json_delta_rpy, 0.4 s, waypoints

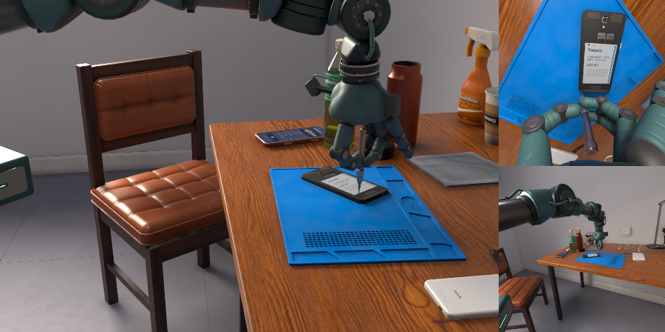R 675 477 70, 3 8 -100, 16 98 8, 0, tips 0 -10 127, 35 104 128, 12 6 130, -12 6 130, -35 90 140. Camera 1051 -299 404, -57 73 -37, 79 61 -1

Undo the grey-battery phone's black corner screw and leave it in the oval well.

{"arm": {"position": {"x": -1.4, "y": 1.8, "z": -0.2}, "rotation": {"roll": 0.1, "pitch": 0.5, "yaw": -50.1}, "thumb": {"thumb_x": 0.0, "thumb_y": 3.1, "thumb_z": -1.7}, "index": {"index_x": 0.0, "index_y": 0.1, "index_z": -0.1}, "middle": {"middle_x": 0.0, "middle_y": -2.5, "middle_z": -1.3}, "ring": {"ring_x": 0.0, "ring_y": -3.2, "ring_z": -1.2}, "little": {"little_x": 0.0, "little_y": 1.9, "little_z": -1.4}}}
